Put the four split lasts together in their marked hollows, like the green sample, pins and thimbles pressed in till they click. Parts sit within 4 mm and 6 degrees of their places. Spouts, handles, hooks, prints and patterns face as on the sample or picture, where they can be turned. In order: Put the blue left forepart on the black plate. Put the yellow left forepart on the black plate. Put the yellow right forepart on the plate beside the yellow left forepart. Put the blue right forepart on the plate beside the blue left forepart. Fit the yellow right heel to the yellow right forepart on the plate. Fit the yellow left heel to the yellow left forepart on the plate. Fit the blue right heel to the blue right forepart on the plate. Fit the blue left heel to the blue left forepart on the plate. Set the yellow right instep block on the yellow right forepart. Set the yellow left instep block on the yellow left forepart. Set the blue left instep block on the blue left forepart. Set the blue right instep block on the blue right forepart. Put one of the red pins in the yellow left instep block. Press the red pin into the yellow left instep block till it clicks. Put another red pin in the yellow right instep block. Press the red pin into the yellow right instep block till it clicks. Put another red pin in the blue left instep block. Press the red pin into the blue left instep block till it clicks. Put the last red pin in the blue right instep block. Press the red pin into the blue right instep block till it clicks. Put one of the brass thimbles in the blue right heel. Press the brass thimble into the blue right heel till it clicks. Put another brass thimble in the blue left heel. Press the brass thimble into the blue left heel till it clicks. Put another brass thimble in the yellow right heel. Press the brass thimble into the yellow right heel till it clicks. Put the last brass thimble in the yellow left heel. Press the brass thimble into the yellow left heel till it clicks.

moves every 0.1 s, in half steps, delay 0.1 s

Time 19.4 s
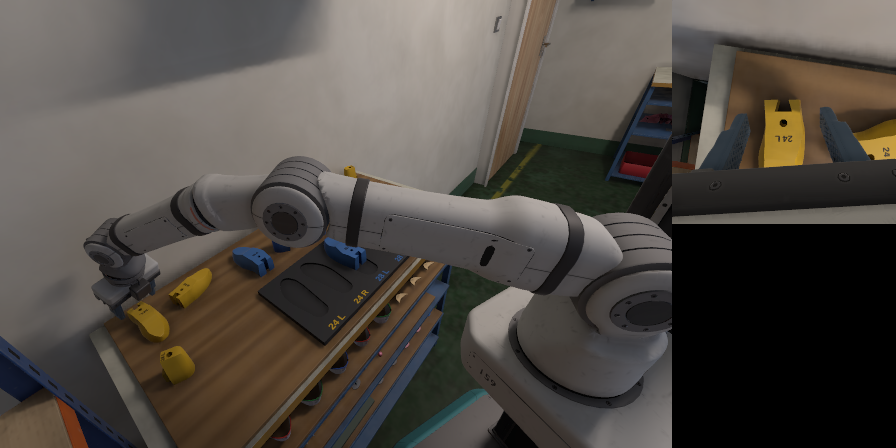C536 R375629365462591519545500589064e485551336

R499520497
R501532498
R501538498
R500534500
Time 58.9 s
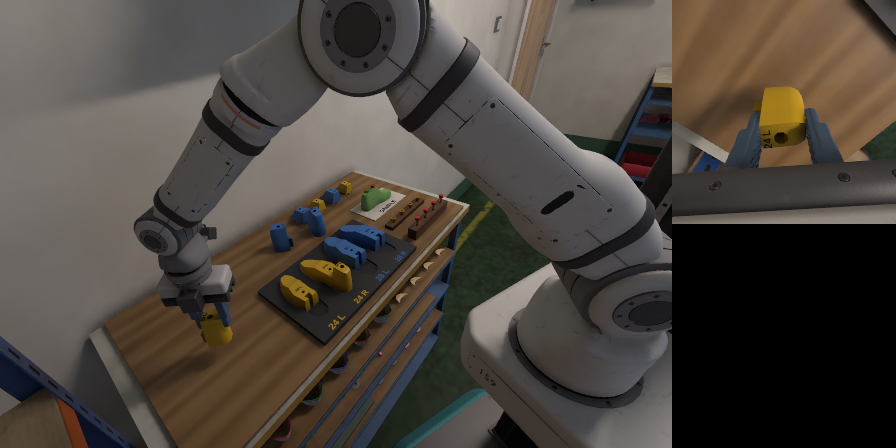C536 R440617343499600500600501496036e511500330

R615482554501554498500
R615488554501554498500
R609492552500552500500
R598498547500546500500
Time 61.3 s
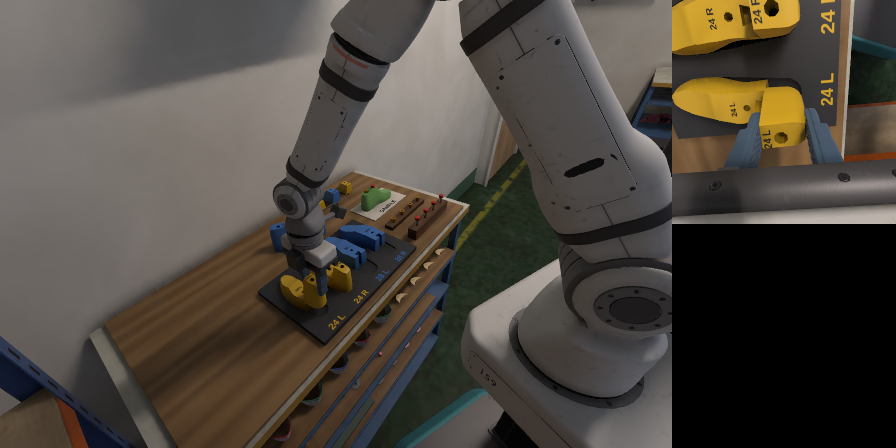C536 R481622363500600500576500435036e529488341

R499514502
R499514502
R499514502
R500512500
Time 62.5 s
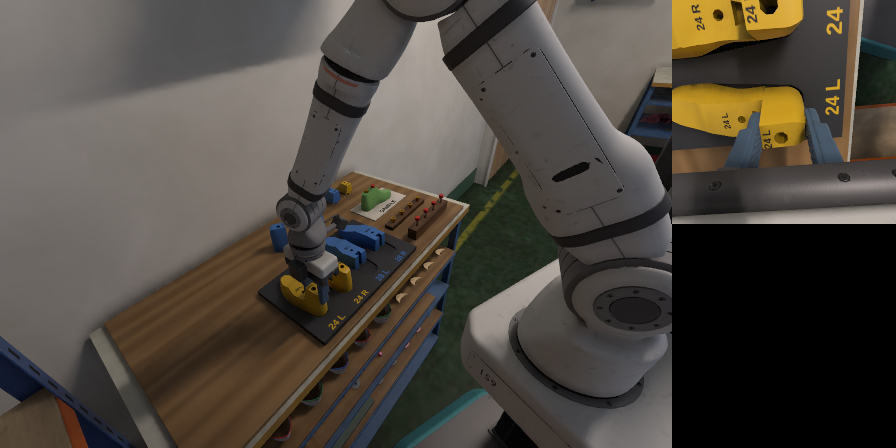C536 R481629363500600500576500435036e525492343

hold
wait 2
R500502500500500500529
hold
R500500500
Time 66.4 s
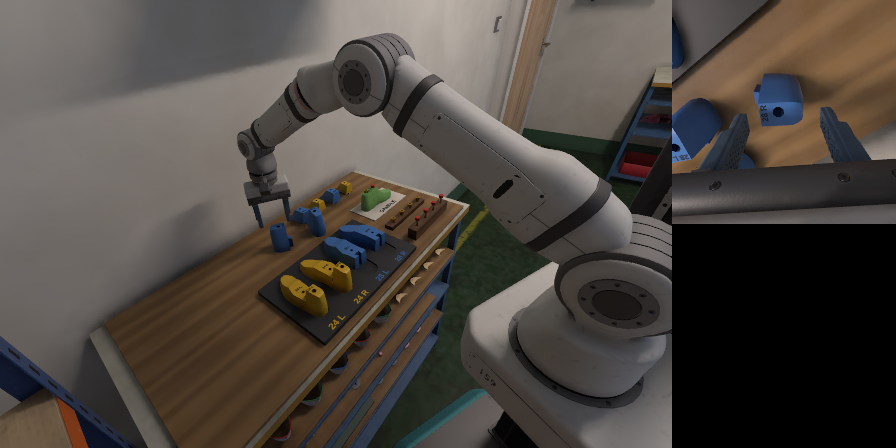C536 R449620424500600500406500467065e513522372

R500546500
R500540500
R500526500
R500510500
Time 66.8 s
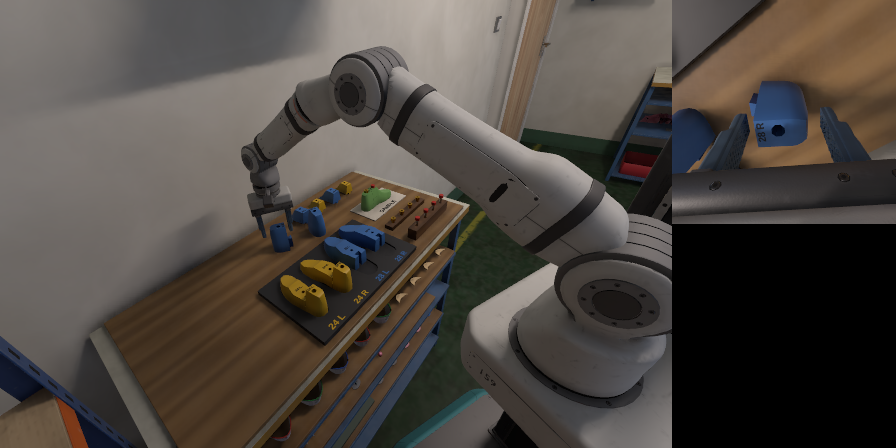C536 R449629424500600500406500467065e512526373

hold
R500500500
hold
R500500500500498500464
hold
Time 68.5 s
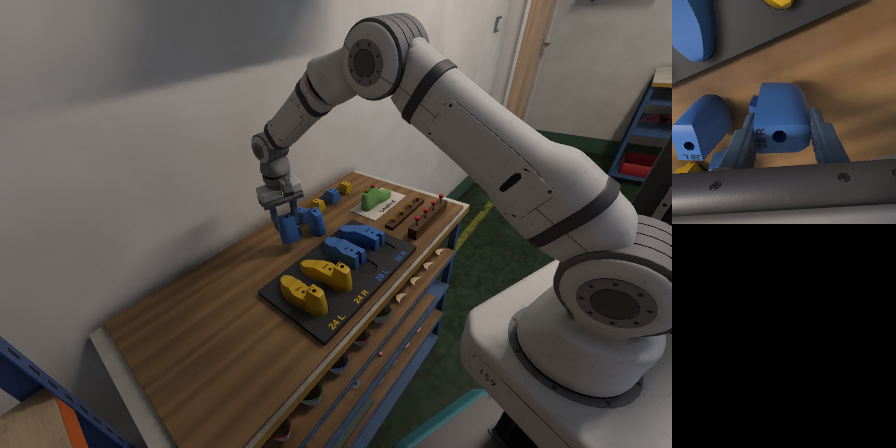C536 R461619422500600500423500436043e521511370

R593472484499428497500
R594476482499428497500
R593480484500426500500
R593482484500426500500
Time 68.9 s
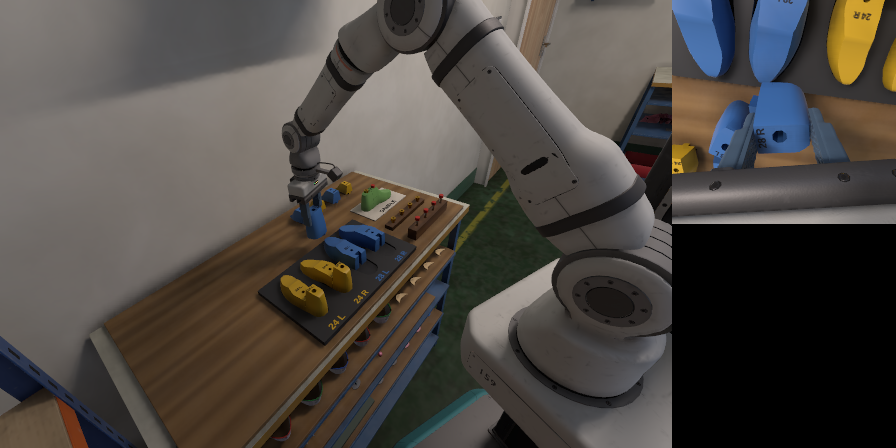C536 R482614418500600500467500406043e533499367

R593484484501426498500
R592486484501426498500
R593490484500426500500
R593494484500428500500
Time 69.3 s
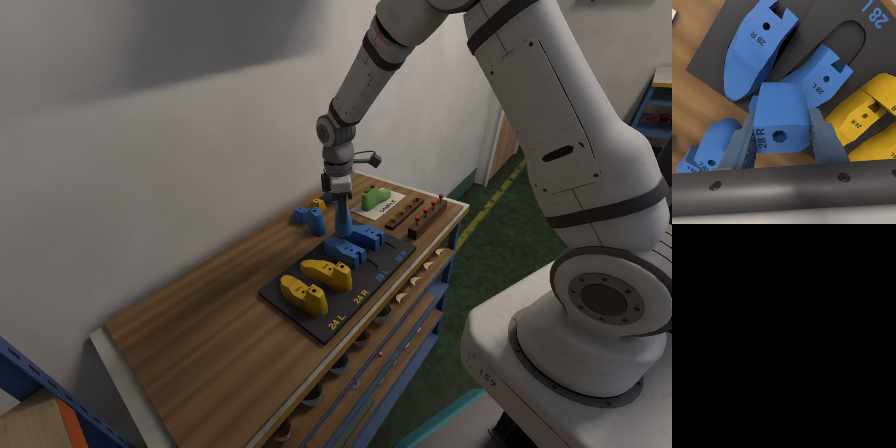C536 R502612415500600500521500402043e544490363

R589496485501430498500
R578500486501436498500
R569506489500444500500
R556512491500456500500
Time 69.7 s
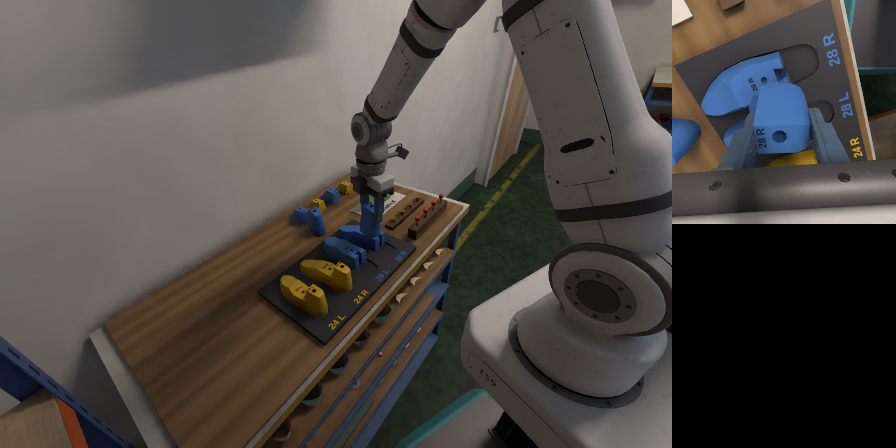C536 R519612412500600500563500422043e553485361

R542514493501466498500
R525516495501480498500
R513514498500490500500
R504508499
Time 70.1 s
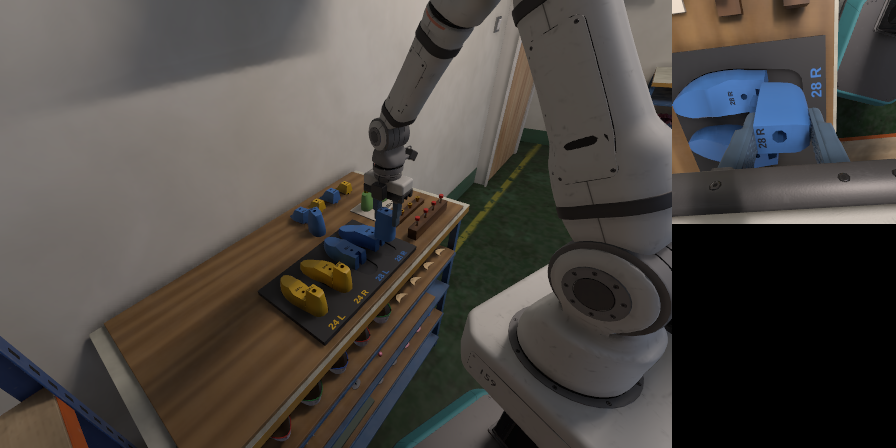C536 R525615411500600500576500435043e555485362

hold
hold
R500500500
hold
R500504500
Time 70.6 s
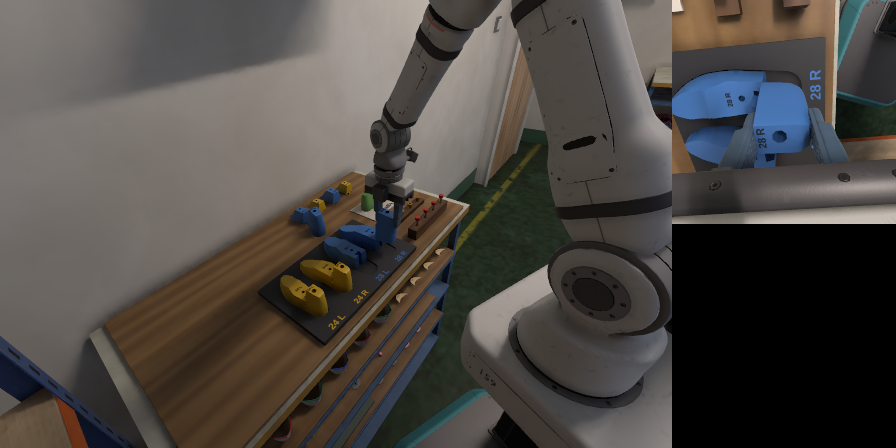C536 R526616411500600500576500435043e555485362

R500508500
R500510500
R500508500
R499504502
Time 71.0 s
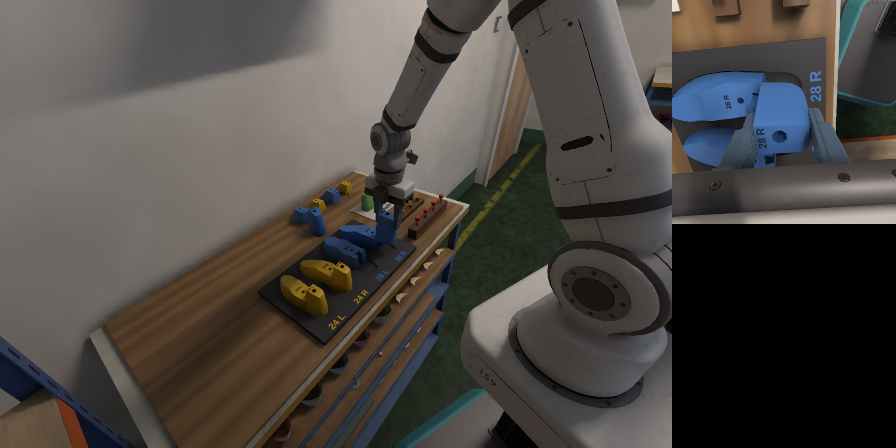C536 R526618411500600500576500435043e554486363

R497502503
R497504503
R497508503
R497512501
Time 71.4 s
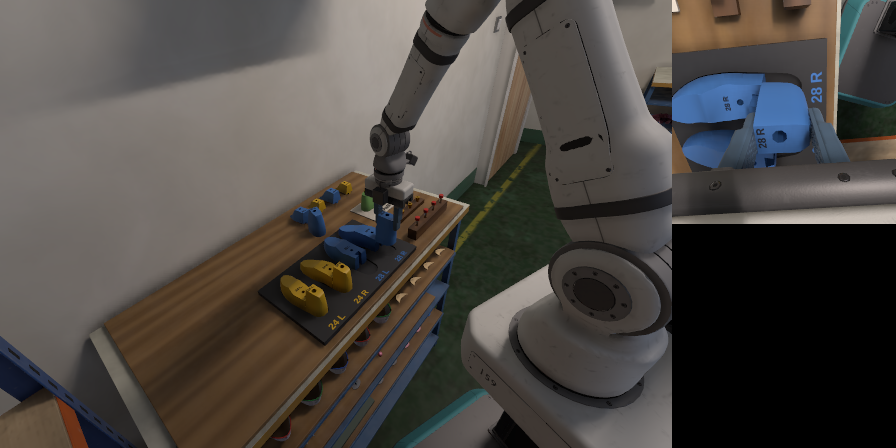C536 R526618412501600500576500435043e554486364

R498512499
R500512500
R500512500
R500514500
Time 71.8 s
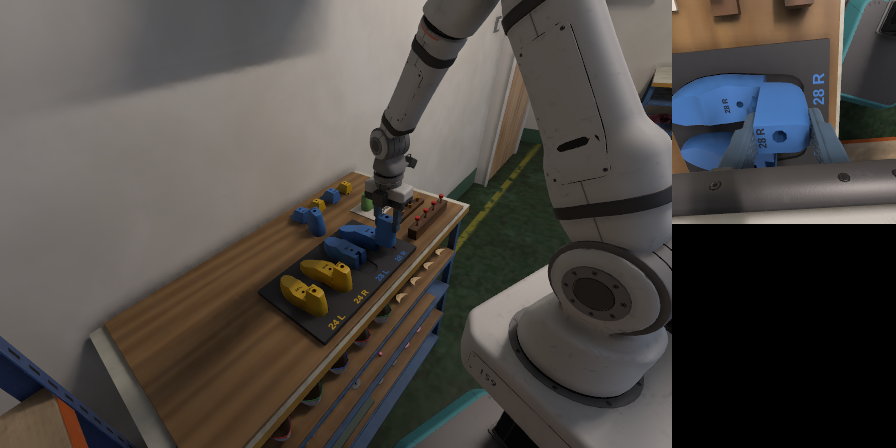C536 R525620412500600501576500435043e553487365

R498514499
R498514499
R498514499
R500516500
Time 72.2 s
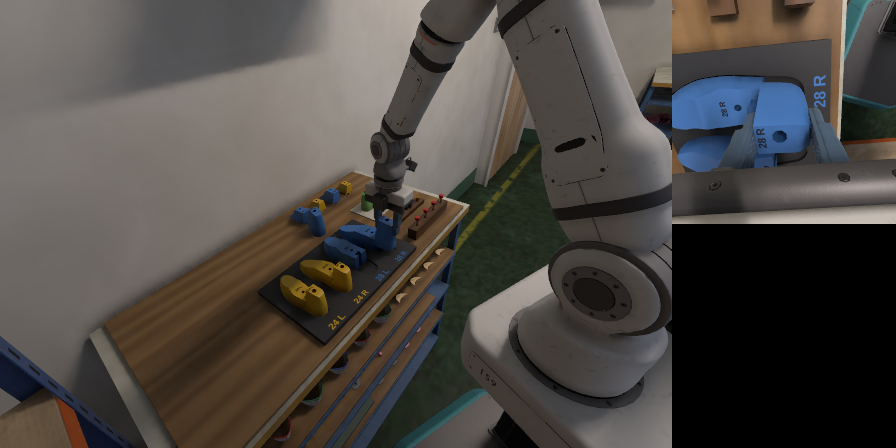C536 R525623412500600501576500435043e552488366

R500516500
R498514499
R498514499
R500514500
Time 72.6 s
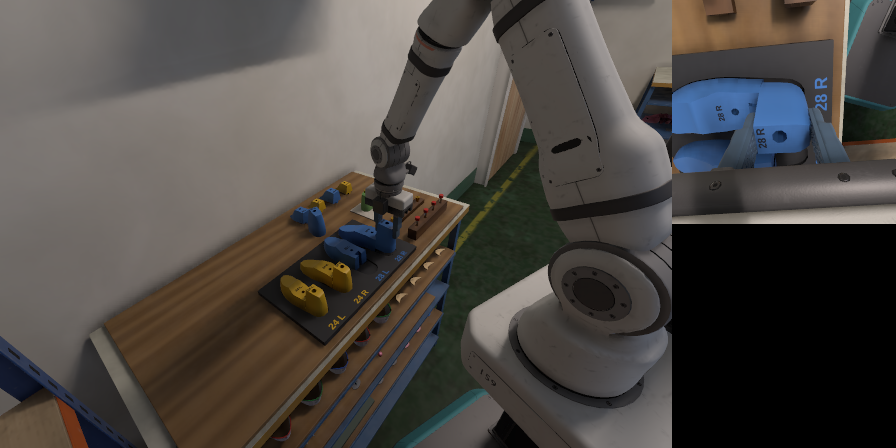C536 R525625412500600501576500435043e551490368

R500514500
R500514500
R500514500
R501510498
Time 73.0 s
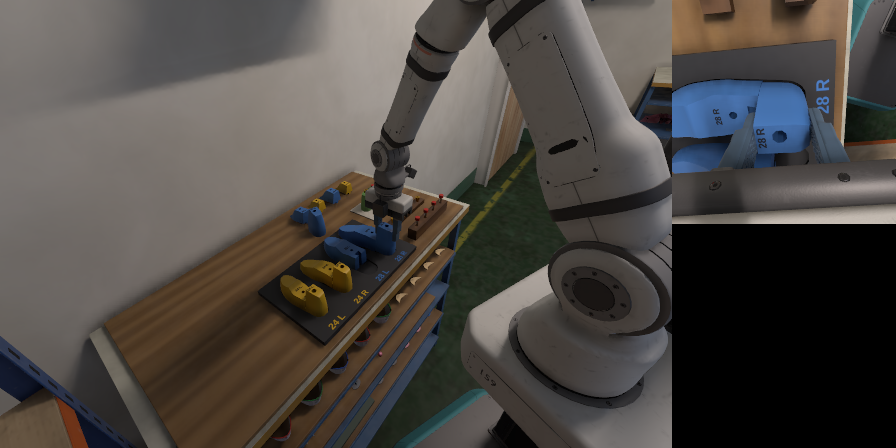C536 R525628412500600501576501435043e551491369

hold
hold
R500502500498500499523
hold
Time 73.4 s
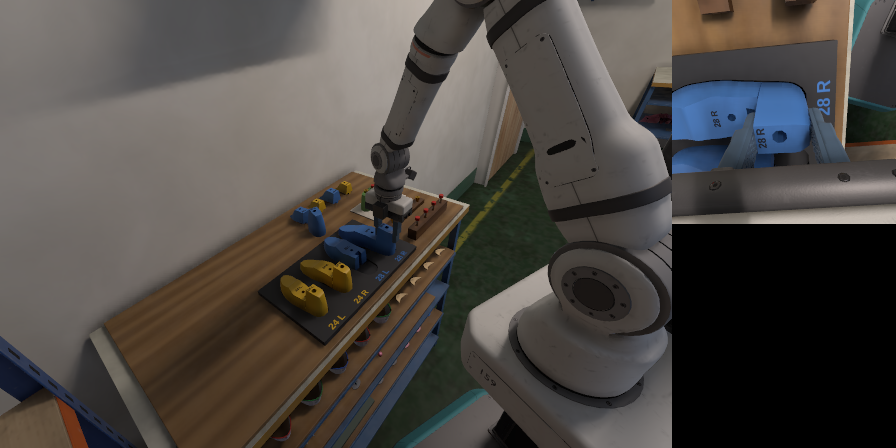C536 R525628412500600501576501435043e550491370

hold
R500498500501500498500
R501488498
R501478498
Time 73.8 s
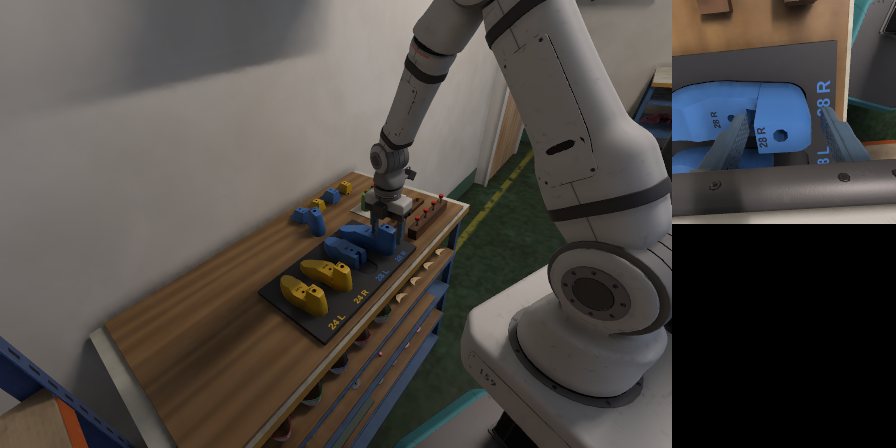C536 R525628412500600501576500435066e550491369

R500462500
R497450503
R479448512500504500500
R459456522500510500500
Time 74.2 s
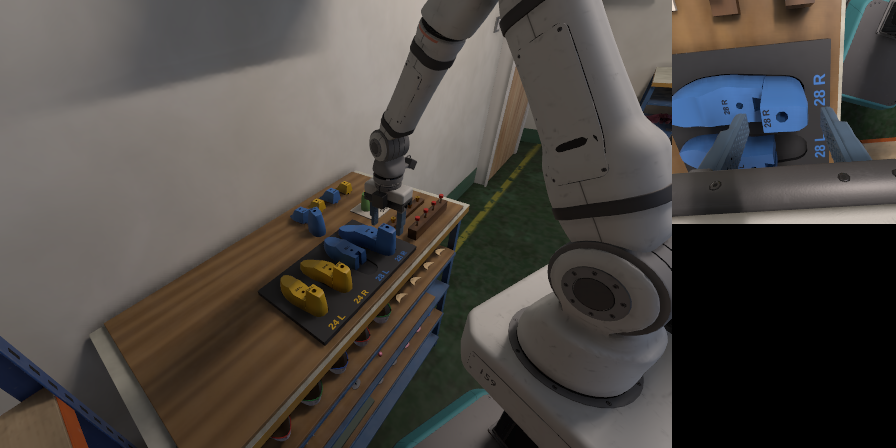C536 R524618412500600501575500434066e553487364

R435468540500516500500
R414478552500520500500
R401488558497524501500
R399496560497526501500
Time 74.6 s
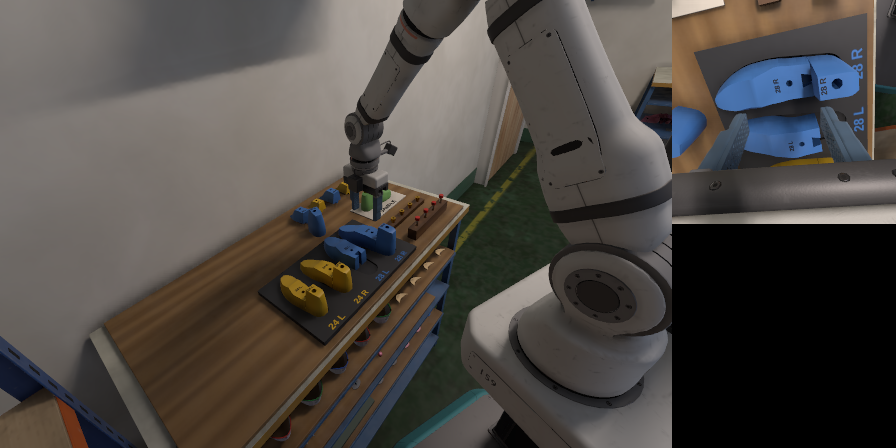C536 R507612422501600500565500424066e546491367

R401502560500524500500
R402506556502522501500
R412512549502522501500
R425516543499518502500
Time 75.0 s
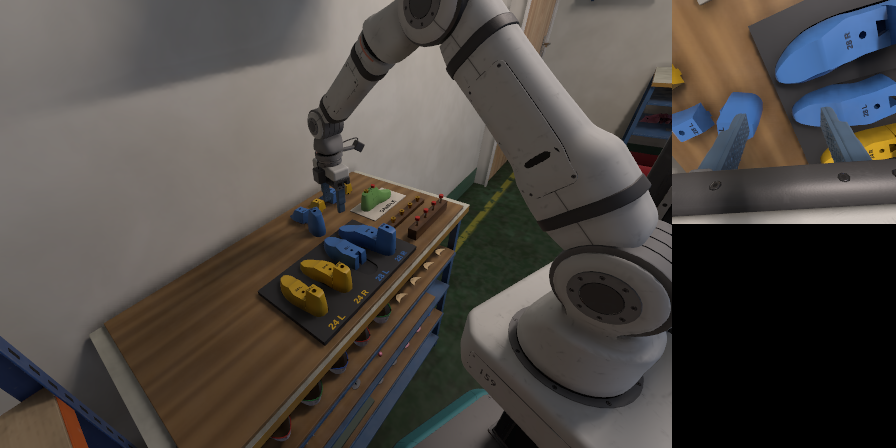C536 R486613434501600500550500414066e534504375

R443520534499514502500
R458522526502510501500
R474518515502506501500
R487514506
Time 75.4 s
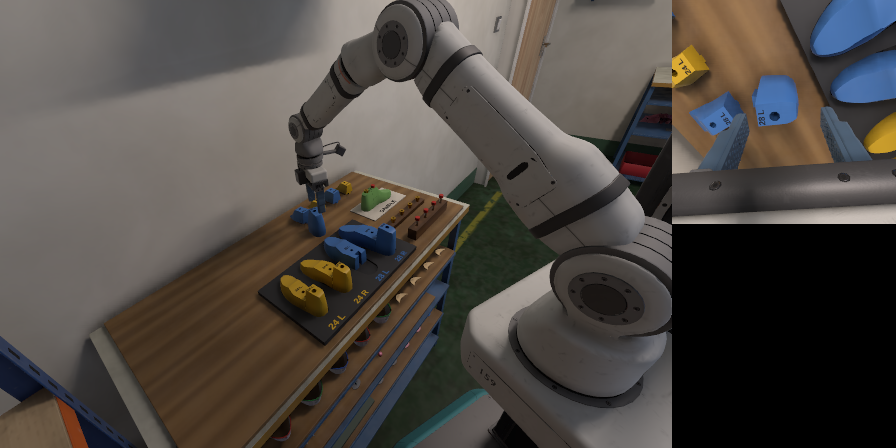C536 R476618440501600500543500410066e528513379

R497508503
hold
hold
hold
R502512501
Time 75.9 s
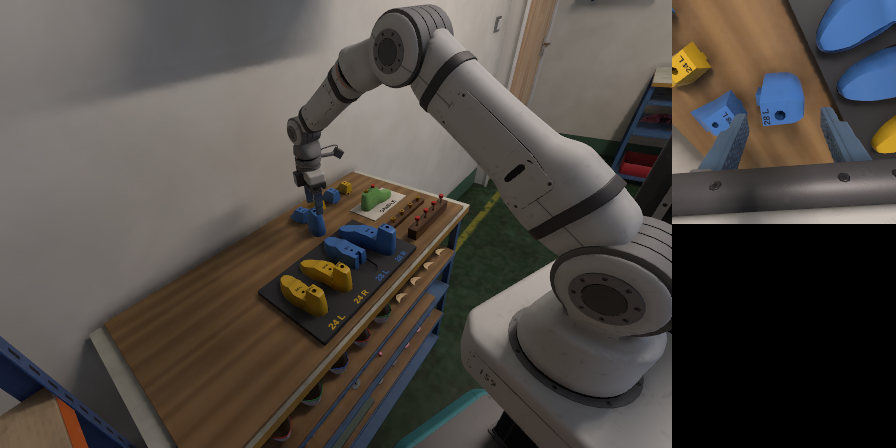C536 R476619440500600500543500410066e528514380

R503526499
R501540498
R500546500
R500540500
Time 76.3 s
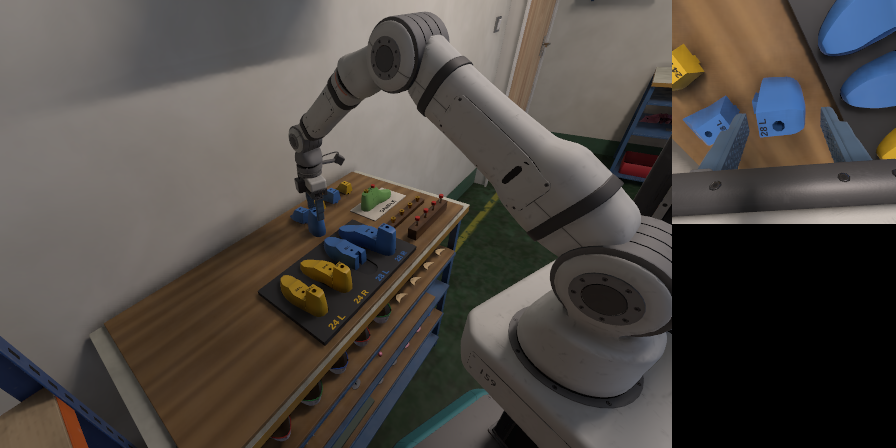C536 R476626440501600500543500410066e526518382

R500526500
hold
R500502500
hold
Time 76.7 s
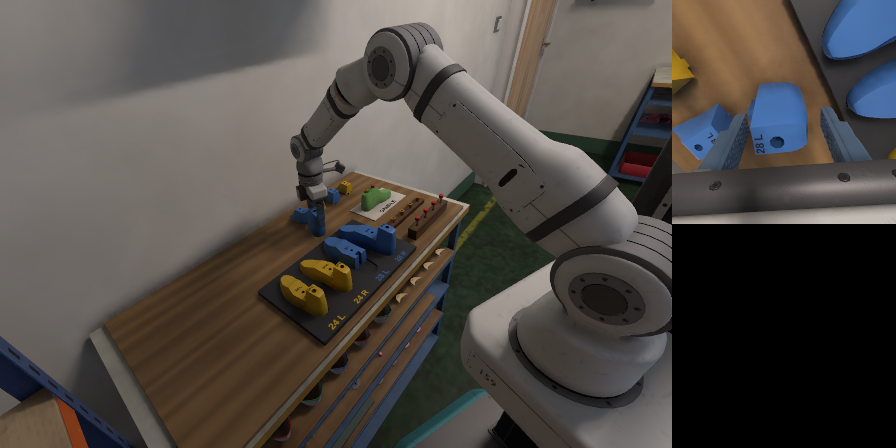C536 R476630440500600500543500410066e526519382

hold
R500500500500500500464
hold
hold
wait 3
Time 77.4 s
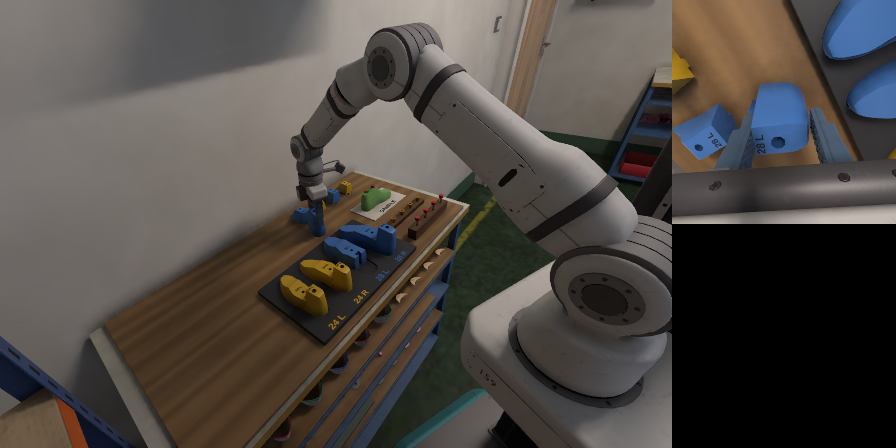C536 R476630440500600500543500410043e526519382

hold
hold
R500492500
R500482500
R507466492500498500500
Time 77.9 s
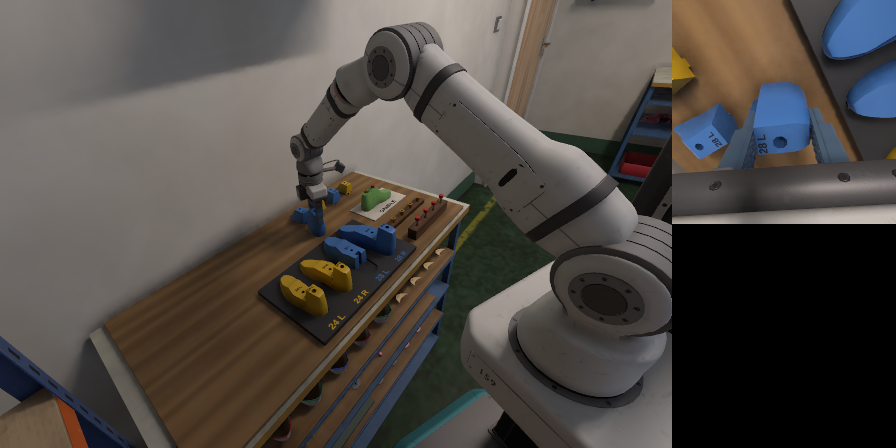C536 R476628440500600500543500410043e526519382

R518452476500494500500
R534446454500488500500
R552448431500482500500
R565456416500478500500
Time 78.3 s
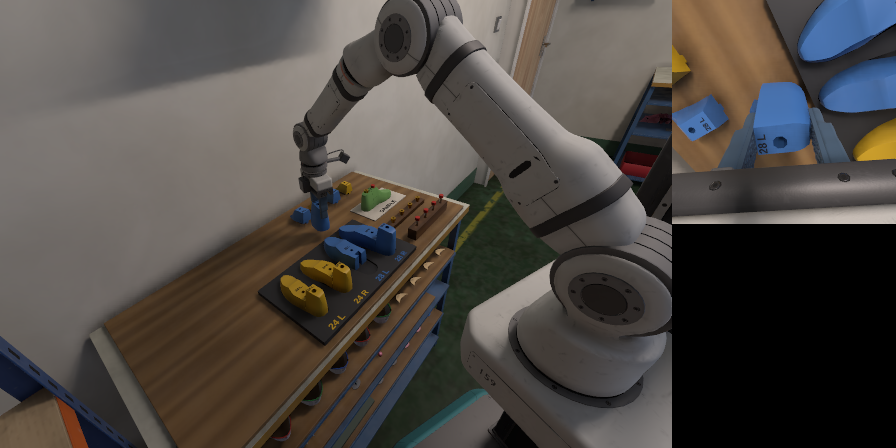C536 R483618431500600501551500414043e532505374

R570466407498476499500
R571476405498476499500
R571482405498476499500
R569488411501476498500
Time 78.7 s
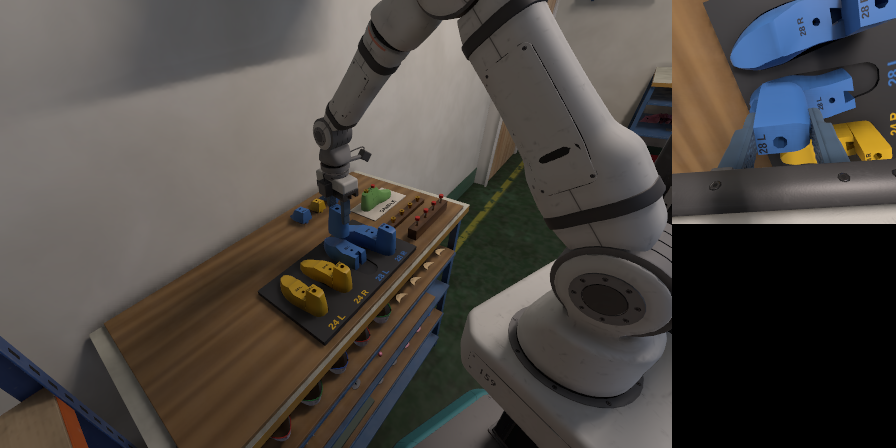C536 R498613411500600500565500424043e542490362

R561496421501480498500
R549504434498484499500
R538510449498486499500
R526514466500490500500
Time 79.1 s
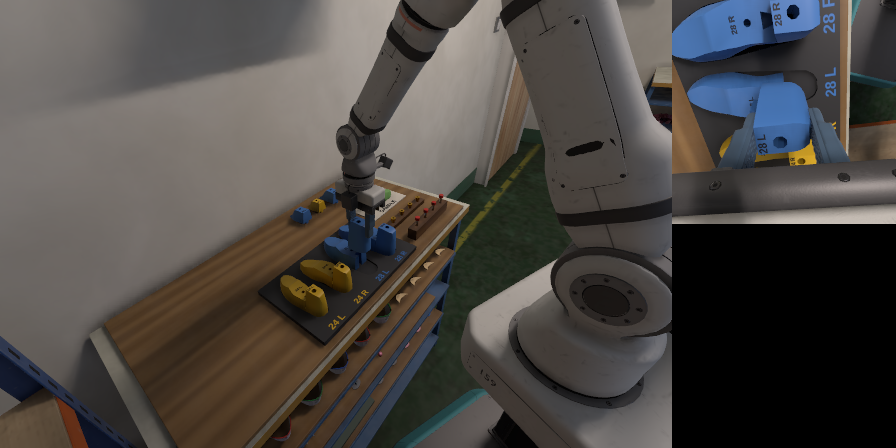C536 R509613397500600500575500433043e548483354

R514516482
R506512494498498499500
hold
R500500500
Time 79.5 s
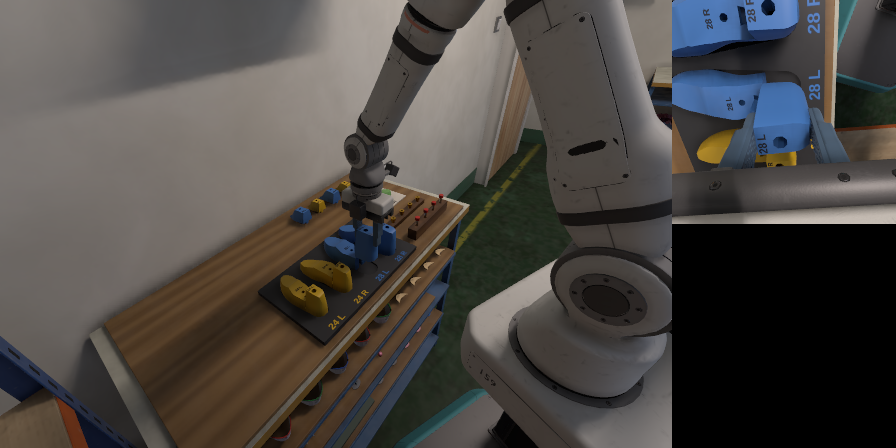C536 R511616395500600500576500435043e548483354

hold
hold
R500500500
R499504502
R499508502
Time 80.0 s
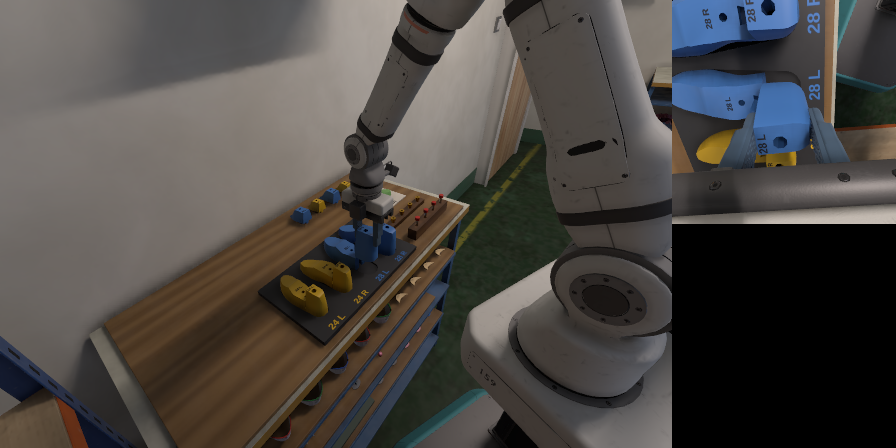C536 R511616394500600500576500435043e548484354

R499510502
R500506500
R497504501
R497504501
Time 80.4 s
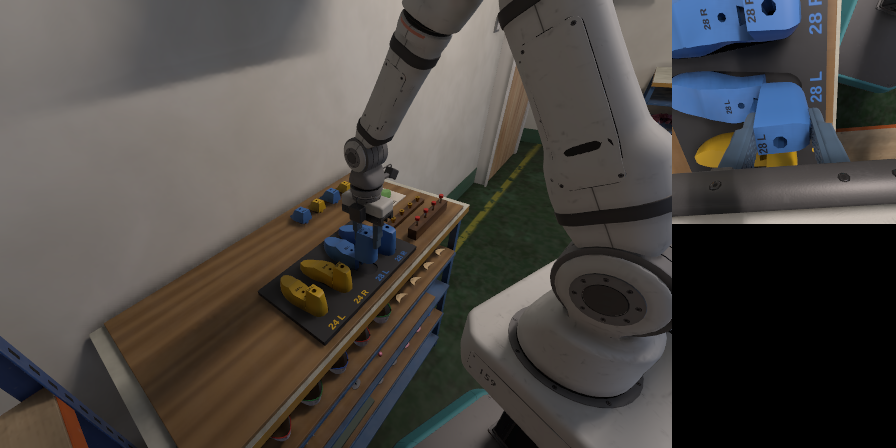C536 R511618395500600500576500435043e547484355

R499504502
R500506500
R500510500
R500512500
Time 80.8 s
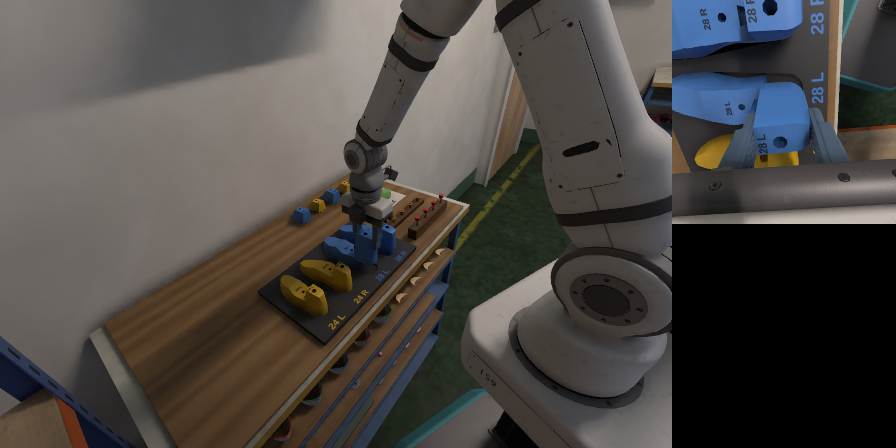C536 R511620395500600500576500435043e546485356

R500512500
R500512500
R498512499
R498514499
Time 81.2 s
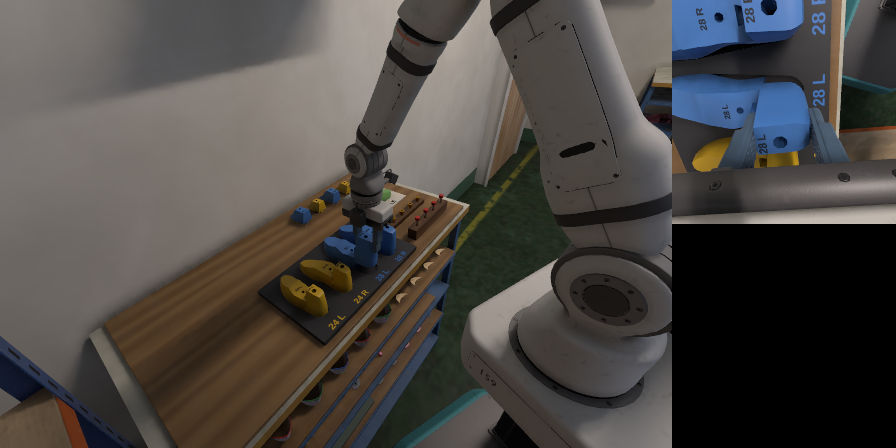C536 R511622395500600500576500435043e545486357

R500514500
R500514500500500500500
R500514500
R500514500
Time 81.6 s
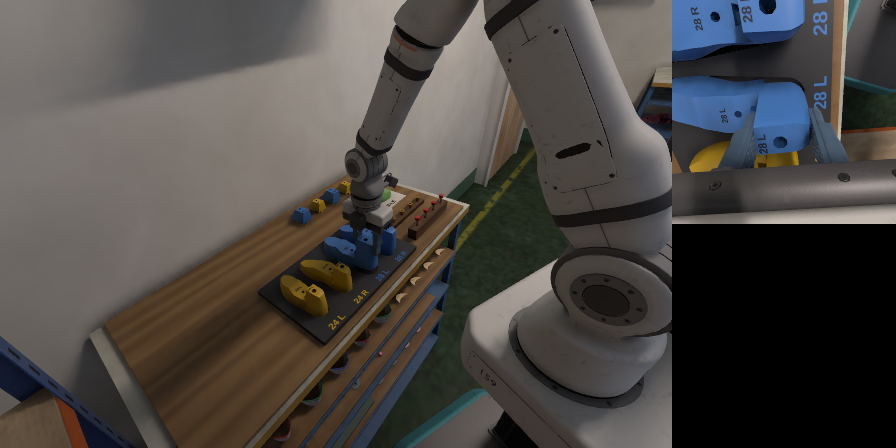C536 R511624395500600500576500435043e544487359

R500514500
R500512500
R500512500
R500514500
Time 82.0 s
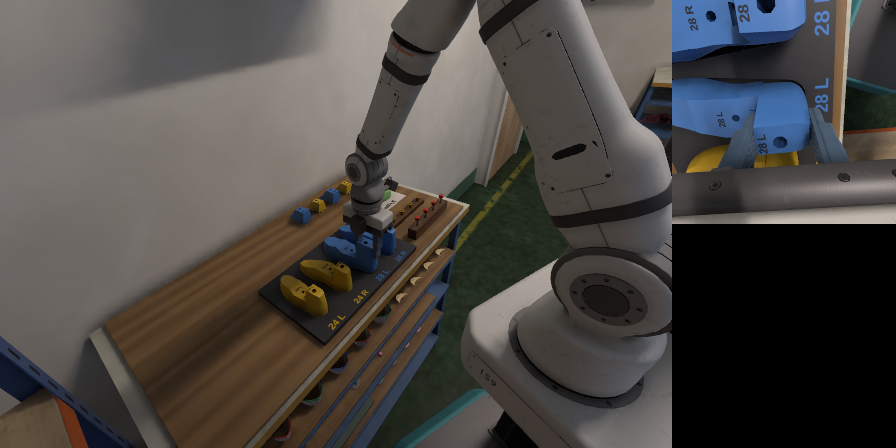C536 R511626395500600500576500435043e543488360

R501514498
R501512498
hold
hold
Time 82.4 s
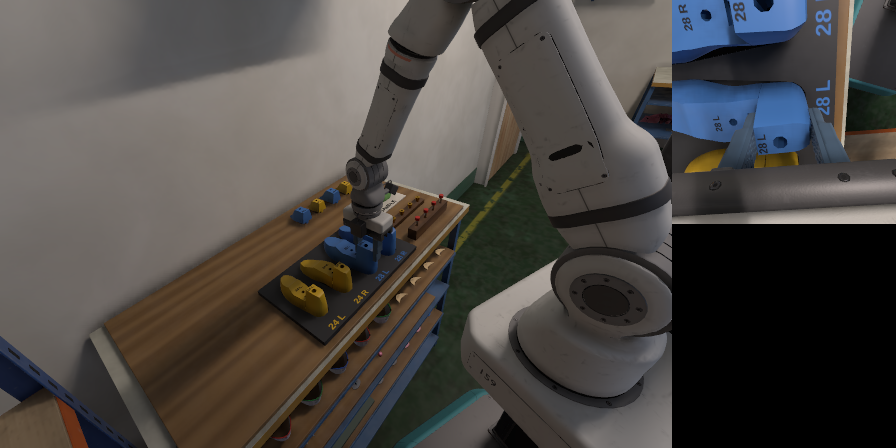C536 R511628395500600500576501435043e542489361

hold
R500502500499500497512
hold
R500500500
R500496500500500500500
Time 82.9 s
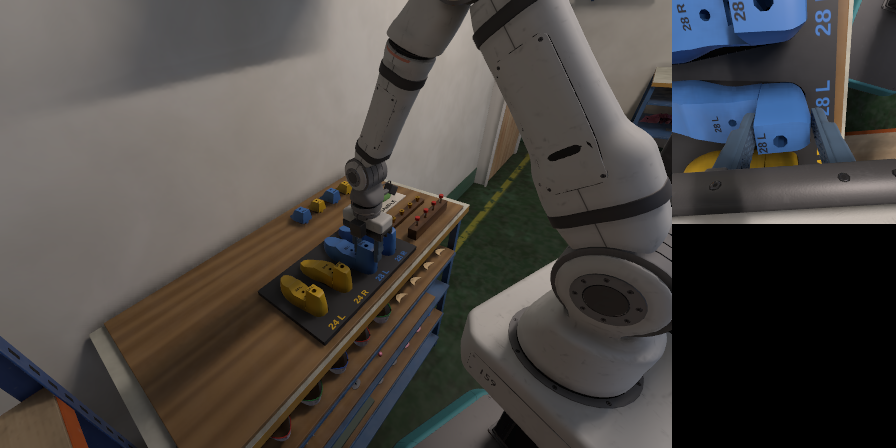C536 R511628395501600500576500435055e542490361

R500488500
R500476500
R499460502
R498448506500502500500
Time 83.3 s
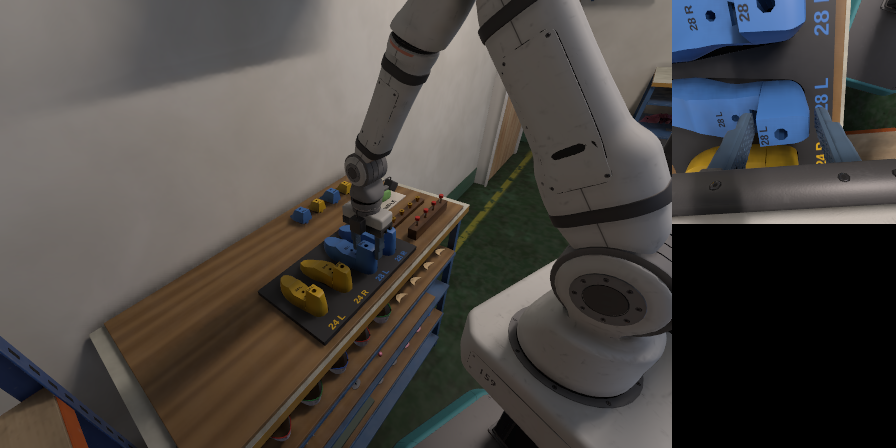C536 R511623395500600500576500435055e544487358

R496454526499512502500
R493466553499524502500
R489478585499538504500
R486486607498548506500
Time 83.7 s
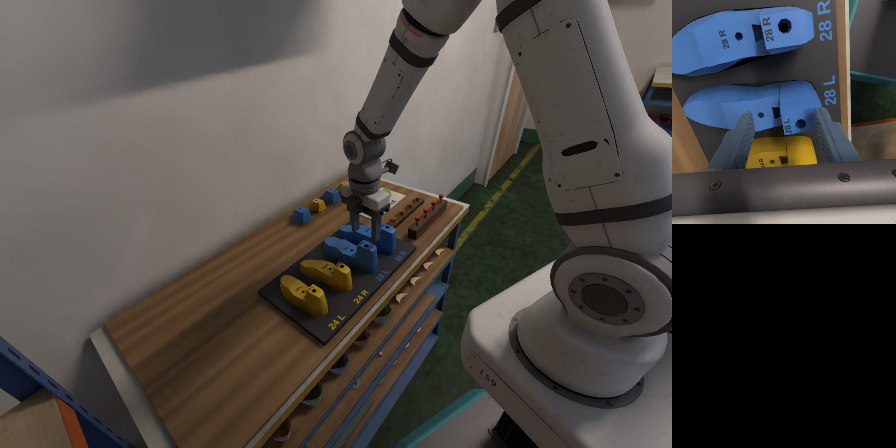C536 R510615406498600500564501423055e548486359

R486494622500554506500
R486498628500558506500
R483502629502560507500
R483504631502560507500
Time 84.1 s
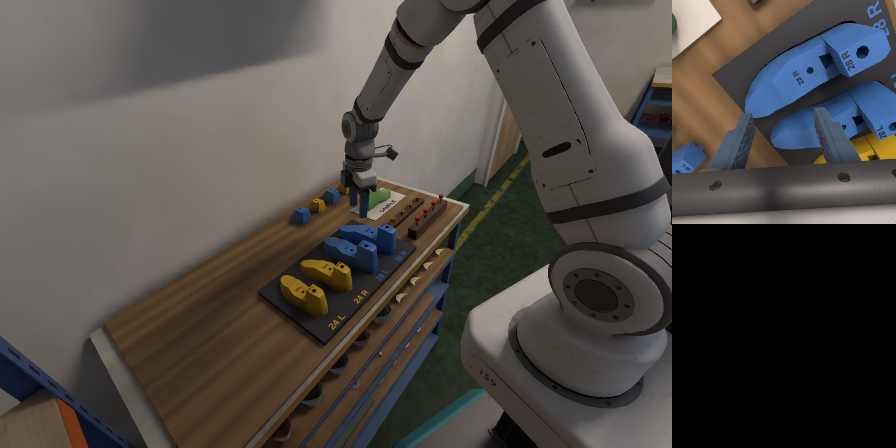C536 R506614432494600501526503404055e547495373

R485508632504560508500
R485510632504558508500
R485512632504558506500
R483516629507558504500
